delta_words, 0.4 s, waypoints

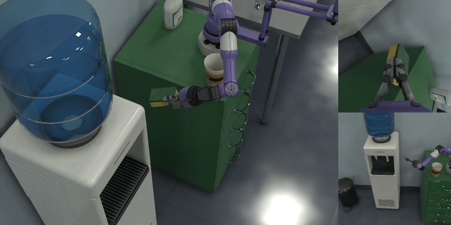R -32 1289 1013, -74 59 32, -33 -73 59, 2. Camera 1432, -2 80 60, 100 2 0

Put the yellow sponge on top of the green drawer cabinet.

R left 5 away 116 tipaway 14 cw 17 tipright 8 close 1
